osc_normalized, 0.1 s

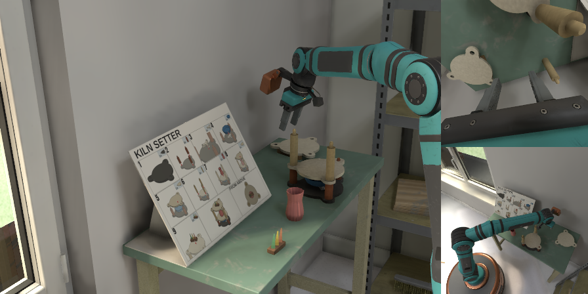R 854 30 169, 28 14 -95, -47 89 -1, 52. Camera -683 848 789, 87 -33 -37, -37 -93 -3

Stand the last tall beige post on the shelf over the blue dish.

[0.043, 0.031, -0.028, 0.044, -0.051, 0.094, 0.05]
